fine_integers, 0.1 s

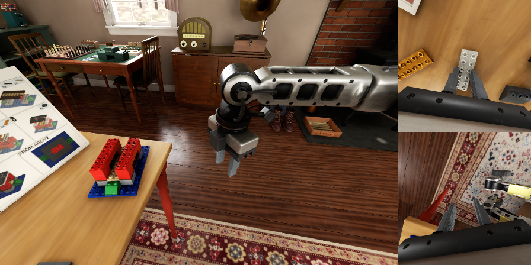R 369 -166 89, 0 0 -100, -97 -25 0, 38. L 228 395 18, 0 0 -100, -18 -98 0, 25. Base. Camera 123 -24 407, 76 -22 -62, -28 -96 0
36936,-16565,8860,-24802,19238,67,3844,22758,39468,1828,31284,-2864,9,2534,0,0,0

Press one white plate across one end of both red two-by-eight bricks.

36961,-16536,8878,-24807,19242,64,3844,22826,39343,3828,31357,-1907,9,1534,9,-1,0
